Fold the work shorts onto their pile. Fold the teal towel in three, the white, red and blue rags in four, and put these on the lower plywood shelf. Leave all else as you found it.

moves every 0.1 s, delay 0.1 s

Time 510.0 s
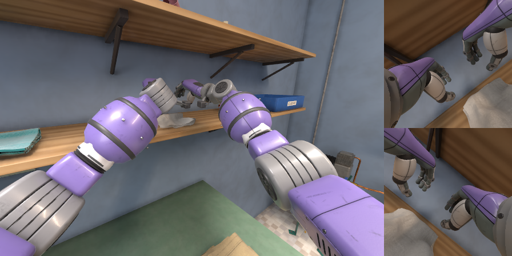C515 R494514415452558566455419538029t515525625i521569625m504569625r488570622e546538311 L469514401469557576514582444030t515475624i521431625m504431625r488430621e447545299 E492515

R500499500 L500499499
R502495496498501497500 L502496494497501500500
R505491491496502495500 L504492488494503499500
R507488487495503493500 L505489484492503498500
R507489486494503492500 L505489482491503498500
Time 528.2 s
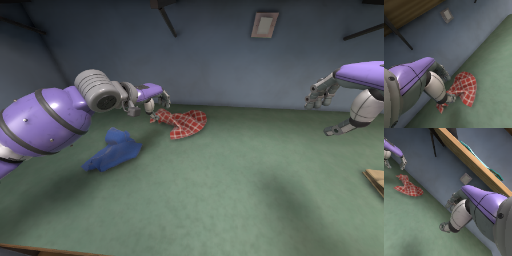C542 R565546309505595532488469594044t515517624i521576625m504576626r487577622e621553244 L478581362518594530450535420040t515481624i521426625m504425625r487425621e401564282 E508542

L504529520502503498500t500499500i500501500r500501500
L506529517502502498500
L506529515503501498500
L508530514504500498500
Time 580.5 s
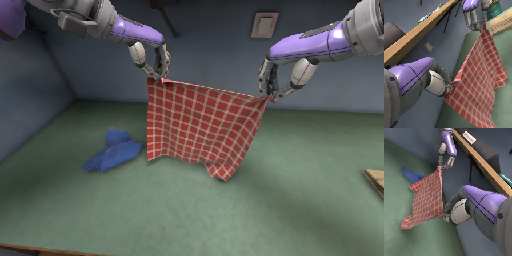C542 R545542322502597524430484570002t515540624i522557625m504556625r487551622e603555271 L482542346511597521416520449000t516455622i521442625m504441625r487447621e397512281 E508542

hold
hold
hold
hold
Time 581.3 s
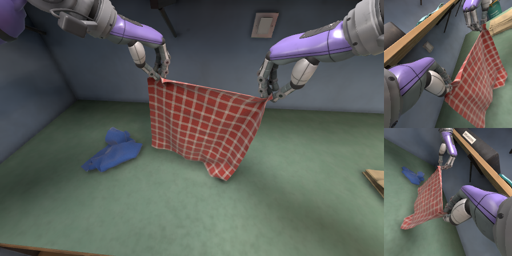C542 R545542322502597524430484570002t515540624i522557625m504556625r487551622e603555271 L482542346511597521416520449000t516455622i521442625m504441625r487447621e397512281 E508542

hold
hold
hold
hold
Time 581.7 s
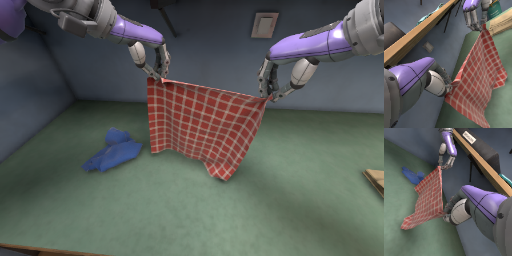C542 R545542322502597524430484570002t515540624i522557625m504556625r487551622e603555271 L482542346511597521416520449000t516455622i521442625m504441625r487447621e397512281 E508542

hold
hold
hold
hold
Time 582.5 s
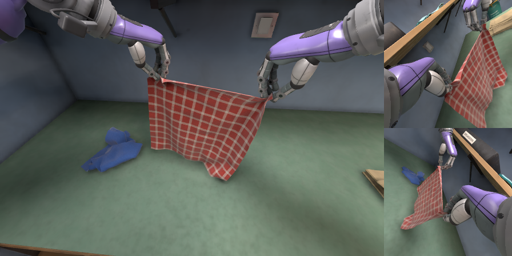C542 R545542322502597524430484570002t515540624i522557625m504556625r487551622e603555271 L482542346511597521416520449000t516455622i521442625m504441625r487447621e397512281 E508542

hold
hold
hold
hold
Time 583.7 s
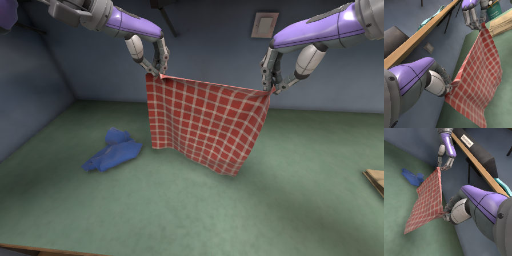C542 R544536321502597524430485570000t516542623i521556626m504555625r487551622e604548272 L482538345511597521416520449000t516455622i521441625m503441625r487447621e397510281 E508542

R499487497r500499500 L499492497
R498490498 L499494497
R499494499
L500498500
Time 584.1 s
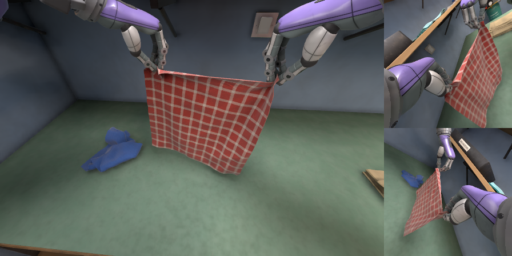C542 R543532320502597524430484570000t515542623i521556626m504555625r487550622e604545273 L481535344511597521416520449000t516456622i521442626m503441625r487447621e397510280 E508542

hold
hold
hold
hold
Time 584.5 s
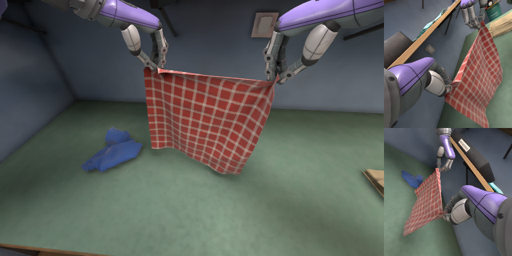C542 R543532320502597524430484570000t515542623i521556626m504555625r487550622e604545274 L481535344511597521416520449000t516456622i521442626m503441625r487447621e397510280 E508542

Lt501491497 B500499496
B500495486
B500489472
Lt501490496r500501500 B500483457
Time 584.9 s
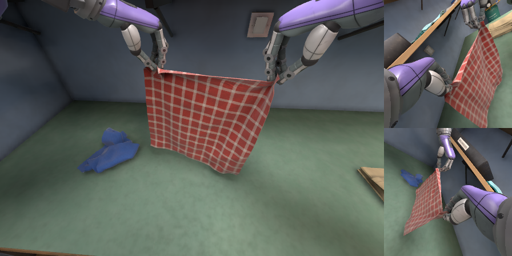C542 R543532320502597524430485570000t515542623i521556626m504555625r487550622e603545275 L482535344511597521416521449000t516455622i521442626m503441626r487447621e396510279 E508542

B499478444
B498475434
Lm501506498 B498473430
B498472426
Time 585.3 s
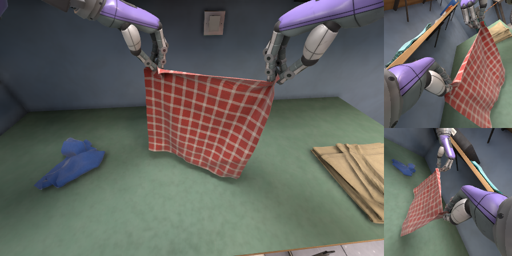C542 R543532320502597524430484570000t515542623i521556626m504555625r487550622e604545274 L481535344511597521416520449000t516455622i521441626m504441626r487448621e397509280 E508542

B499472427
B499474432
B499477439
B499482452
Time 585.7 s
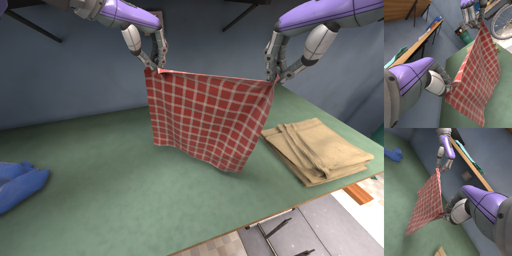C542 R543532320502597524430484570000t515542623i521556626m504555625r487550622e601545276 L481535344510597521416520449000t516455623i521441626m504441626r487448621e394509278 E508542

B499487464
B500493479
hold
hold
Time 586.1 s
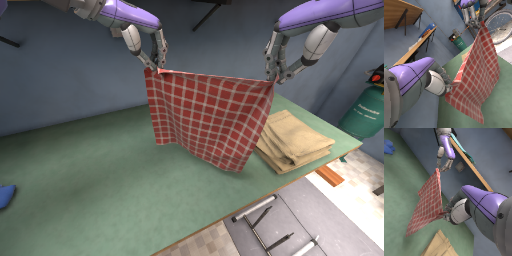C542 R543532320502597524430484570000t515542623i521556626m504555625r487550622e603545274 L481535344510597521416520449000t516455623i521441626m504441626r487448621e396509280 E508542

hold
hold
hold
hold
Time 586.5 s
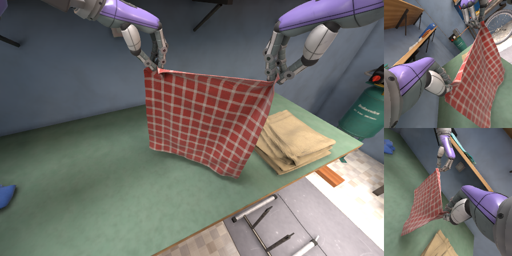C542 R543532320502597524430484570000t515542623i521556626m504555625r487550622e604545274 L481535344511597521416520449000t516455623i521441626m504441626r487448621e397509280 E508542

hold
hold
hold
hold
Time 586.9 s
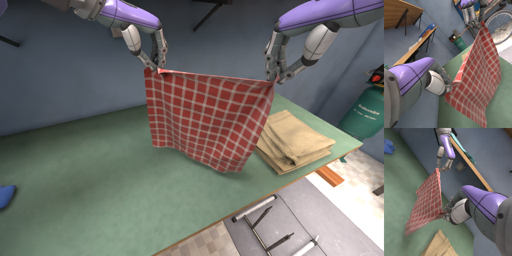C542 R543532320502597524430484570000t515542623i521556626m504555625r487550622e604545274 L481535344511597521416520449000t516455623i521441626m504441626r487448621e397510280 E508542

hold
hold
hold
hold
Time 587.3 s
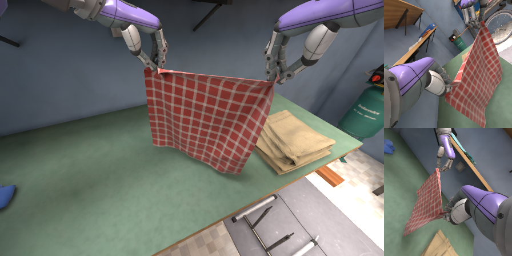C542 R543532320502597524430484570000t515542623i521556626m504555625r487550622e604545274 L481535344511597521416520449000t516455623i521441626m504441626r487448621e397510280 E508542

hold
hold
hold
hold
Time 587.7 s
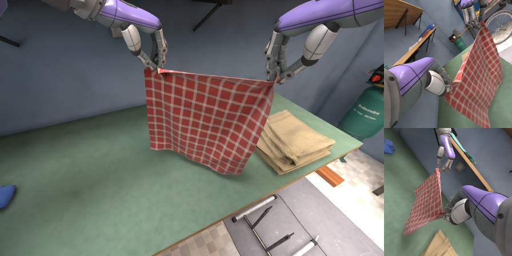C542 R543532320502597524430484570000t515542623i521556626m504555625r487550622e604545274 L481535344511597521416520449000t516455623i521441626m504441626r487448621e397510280 E508542

hold
hold
hold
hold
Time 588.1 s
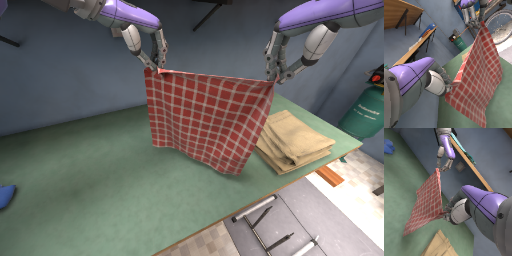C542 R543532320502597524430484570000t515542623i521556626m504555625r487550622e604545274 L481535344511597521416520449000t516455623i521441626m504441626r487448621e397509280 E508542

hold
hold
hold
hold
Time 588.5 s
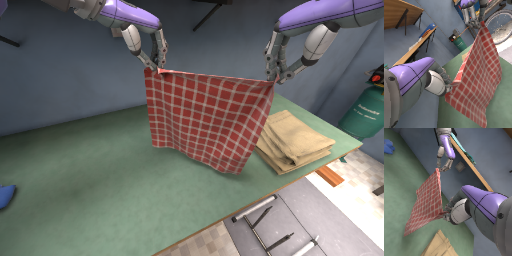C542 R543532320502597524430484570000t515542623i521556626m504555625r487550622e604545274 L481535344511597521416520449000t516455623i521441626m504441626r487448621e397509280 E508542

hold
hold
hold
R498500499 L499500499
R490500492499501499500e503491499 L491500493
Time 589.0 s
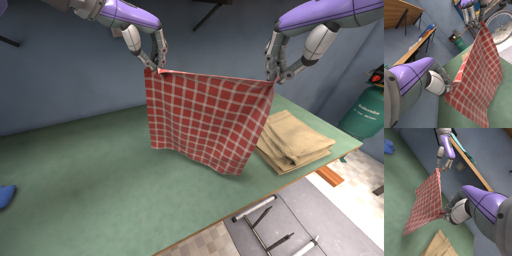C542 R543532320502597524430484570000t515542623i521556626m504555625r487550622e603545274 L481535344511597521416520449000t516455623i521441626m504441626r487448621e397510280 E508542

R482501486e502486501 L483501486499500501500e487513491
R478501483499502499500e497489504 L480501484e487514487
R479502484498502500500e495489506 L481503486498500501500
R481503486498502500500e497487504 L482503487
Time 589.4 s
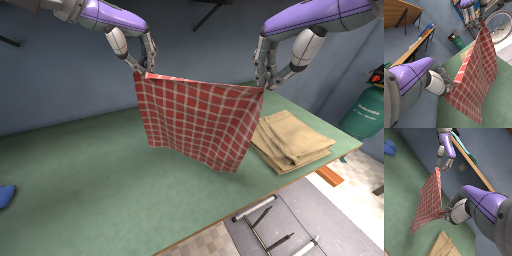C542 R535532314504598522432487572000t515542623i521556626m504555625r487550622e603539275 L474536338510597520416519449000t516455623i521441626m504441626r487448621e391514275 E508542

R482504488498502499500e496488505 L484504488498500501500
R484505490498502499500 L486505490
R486506491498501500500 L488506492499500502500
R489508494498501500500 L490508494498500502500
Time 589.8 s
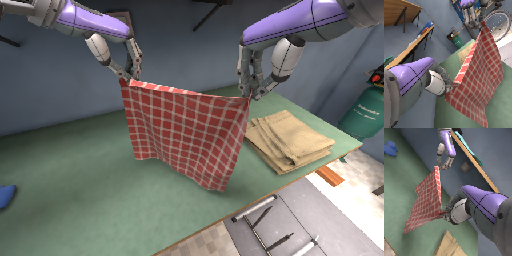C542 R528535309505598519434489574000t515542623i521555626m504556625r487550622e600536278 L467538333508598518416517449000t516455623i521441626m504441626r487448621e387517270 E508542

R492509496498502499500e500495501 L493508496
R496511498498502499500e505493496 L497511499499500501500
R499514500e505500495 L499515501499500501500
R501520504499500500500e506512495 L501520504
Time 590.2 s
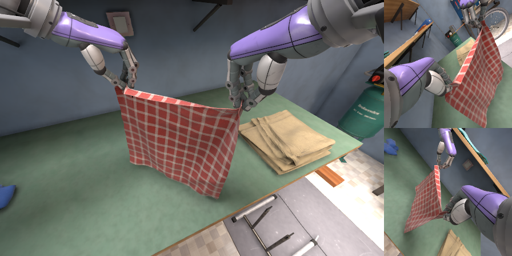C542 R526539308507598517435492576000t515542623i521555626m504556625r487550622e601534278 L466542333507598517416515448000t516455623i521441626m504441626r487448621e386519269 E508542

R503525508 L503524508
R505523511501500500500 L504523511501500500500
R506520513502500500500 L506520513502500499500
R507517517502500499500 L507516517502500499500
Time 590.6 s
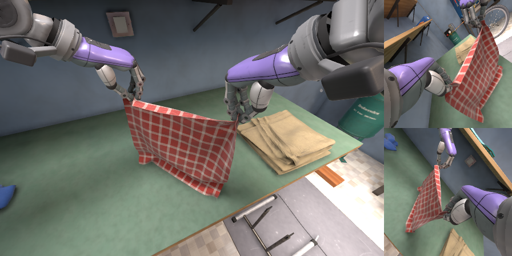C542 R527549312507598517435491576000t515542623i521555626m504556625r487550622e604542274 L467552337507598517416515449000t516455623i521441626m504441626r487448621e387521271 E508542

R508516521502500499500 L508516521502500499500
R509515524503500499500 L509516524503500499500
R510515525503500499500e501516496 L510515525503500499500
R510516525503500499500 L510515525503500499500
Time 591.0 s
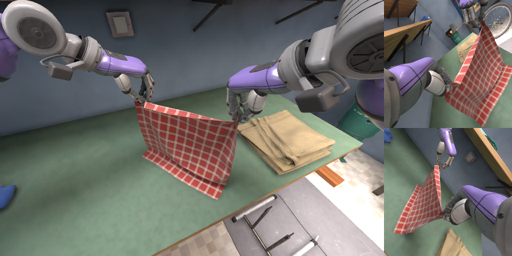C542 R531555321508598520435490576000t515542623i521555626m504556625r487550622e605545272 L471558345508598520416518449000t516455623i521441626m504441626r487448621e389522275 E508542

R510517524 L510516525503500499500e512499516
R509516523503500499500 L509517523503500499500
R509517522 L509517522503500499500
R508518522502500499500 L509519522502500499500
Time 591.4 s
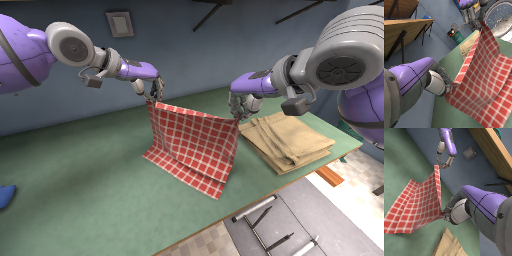C542 R535563332510597524435488575000t515542623i521555626m504556625r487550622e605552270 L475566357510597524416521450000t516455623i521442626m504441626r487448621e396523284 E508542

R509519523503501499500 L509518523502500499500
R509519522 L508518522502500499500
R509518521502500499500 L508517521503500499500
R508517520502500499500 L508518520503500499500
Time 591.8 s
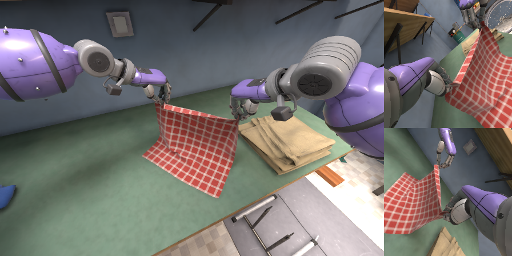C542 R539571342511596526435487575000t515542623i521555626m504556625r487550622e604556269 L479574366511596527416523451000t516456623i521442626m504441626r487448621e401526290 E508542

R508518520503500499500 L508518520
R508517519 L507517519502499499500
R507517518503500500500 L507516518503499499500e512507510
R507517518503500499500 L507517517503500499500e513507510
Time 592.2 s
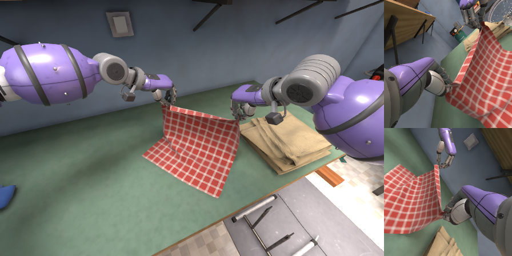C542 R543577349512595529435486575000t515542623i521555626m504556625r487550622e604559269 L482580374512595529417526451000t516456623i521442626m504441626r487448621e406530294 E508542

R507517518503500499500 L506517517503500499500
R507516518502500499500 L506516516503500499500
R506517516502500499500 L506517515
R506514515503500499500 L505515515502500500500
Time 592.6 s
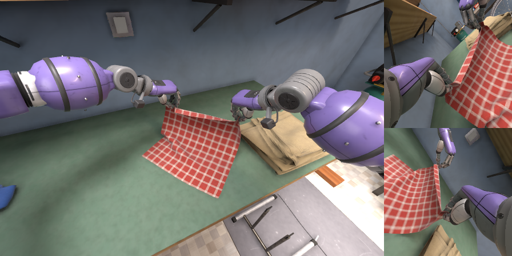C542 R546585357513594532435484574000t515542623i521555626m504556625r487550622e602562269 L485588381514594532417529452000t516456623i521442626m504441626r487448621e411534299 E508542

R506514514 L505514514503500499500
R506514514502500500500 L505514513
R505514514 L505514513502500499500
R505513514501500499500 L505513513
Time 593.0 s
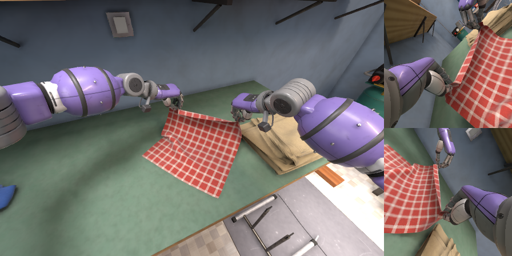C542 R549592364514593535435482574000t515542623i521555626m504556625r487550622e599565270 L488595388515592535417531453000t516456623i521442626m504441626r487448621e418542302 E508542

R505513513501500499500 L505513512
R505512512502500499500 L504513511501500500500
R505512512 L504512511502500500500
R505512512 L504512511
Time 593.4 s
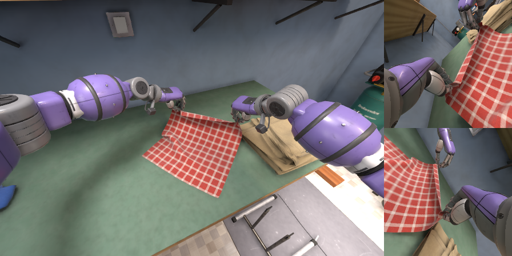C542 R550596369515592537434482573000t515542623i521555626m504556625r487550622e598566271 L490599392515592536417532454000t516456623i521442626m504441626r487448621e423546304 E508542

R505511511501500500500 L504511510501500499500
R503507506 L502507506
R501502502 L501503502501499500500
hold
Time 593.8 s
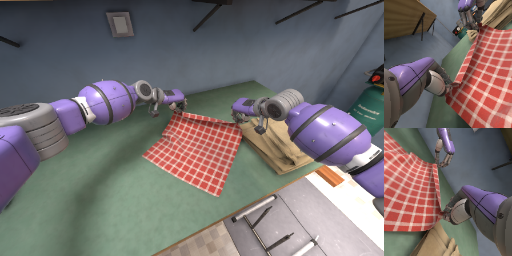C542 R552600372515592537434481573000t515542623i521555626m504556625r487550622e595567272 L491603395516591537418533454000t516456623i521442626m504441626r487448621e428552305 E508542

R500500500
hold
hold
R500500500501500500500 L501500503500499500500
R501501500 L503501507500498499500
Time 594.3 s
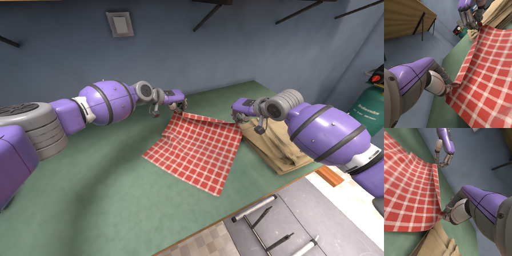C542 R552600373515591538434481573000t515542623i521555626m504556625r487550622e595567273 L491603395515591538418533453000t516456623i521442626m504441626r487448621e428551305 E508542

R502501501501501499500 L506502509500497498500
R501501501 L506504510500497498500
R500502500501500500500 L507504511501496498500
R501502500 L507503512501496498500
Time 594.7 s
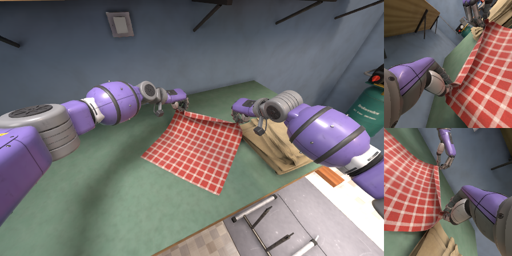C542 R552601373516591539435480573000t515542623i521555626m504556625r487550622e595568272 L494605400516591539421536449000t516456623i521442626m504441626r487448621e435554306 E508542

R502501501501500499500 L507502512501496498500
R501502501501500499500 L506503511500496498500
R500502501501500500500 L505503509500497499500
R501501500501500500500 L504502507500498499500
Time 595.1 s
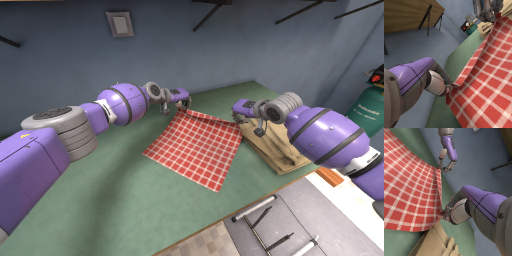C542 R553601373517590540434480573000t515542623i521555626m504556625r487550622e595568272 L497606405516590540425538445000t516456623i521442626m504441626r487448621e443555307 E508542

L503501504501498499500
L501501502
hold
hold
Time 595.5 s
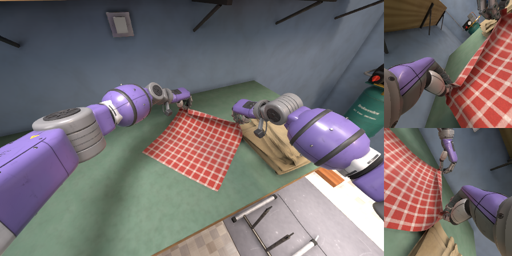C542 R553601373517590541434479573000t515542623i521555626m504556625r487550622e596568271 L497606406517590541426539445000t516456623i521442626m504441626r487448621e445556307 E508542

hold
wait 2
L500499499
R500497498499501500500 L500495497498502501500
R501493496497502501500 L499491494497503502500
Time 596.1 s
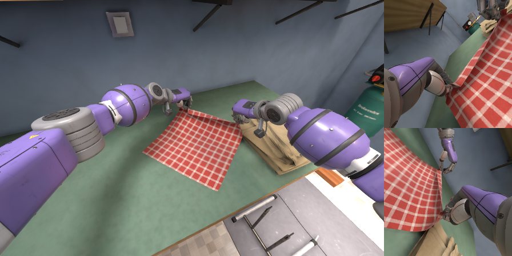C542 R553601373517590540435480573000t515542623i521555626m504556625r487550622e596568271 L498605405517590540426538445000t516456623i521442626m504441626r487448621e444555307 E508542

R501490495496502501500 L498489492496504502500
R500490495496502501500 L497491491496504501500e488488501
R500490495496502501500e504492503 L498490491496504501500e489488501
R499491495496502501500 L497491491496504502500
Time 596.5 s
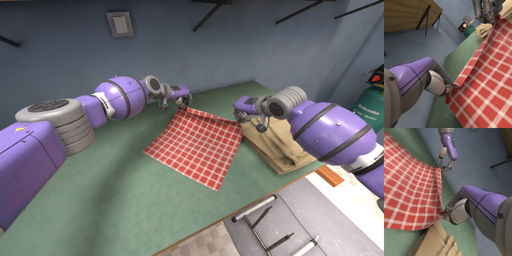C542 R553597370517592534437483576000t515542623i521555626m504556625r487550622e597565272 L497601401516593534422533447000t516456623i521442626m504441626r487448621e439550308 E508542

R499491494496502501500 L497491491496504502500
R499492493495502501500 L497491491496504502500
R499492492496501501500 L497492490496504502500
R498492492496501502500 L496492490496504502500
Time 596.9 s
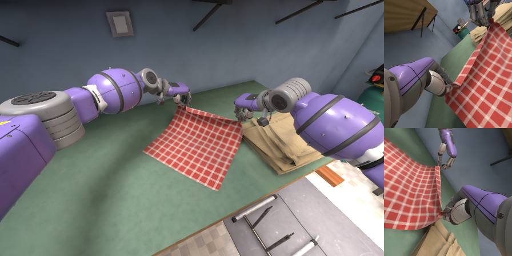C542 R553593367516595528440487579000t515542623i521555625m504556625r487550622e598563273 L495597397515595528418528450000t516456623i521442626m504441626r487448621e436547308 E508542

R497492491496501502500 L495493490496503502500
R495491490496500501500 L495493490497502502500
R493492488496499502500 L494492489497502502500
R492492487496498502500 L494492489496502502500
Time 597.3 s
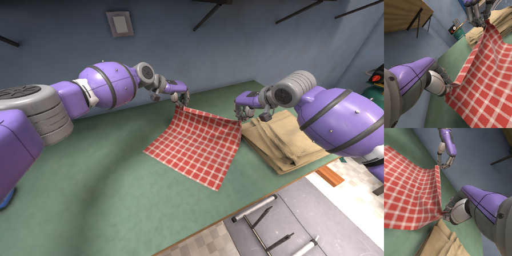C542 R551590363514596523440489579000t515542623i521555625m504556625r487550622e598562273 L493594393514596523415524452000t516456623i521442626m504441626r487448621e433544307 E508542

R492492486496498502500 L493494489496502503500
R491493485495499502500 L493495488496503503500
R490495484495499502500 L492496487496503503500
R490497484495499502500 L492497487496502503500
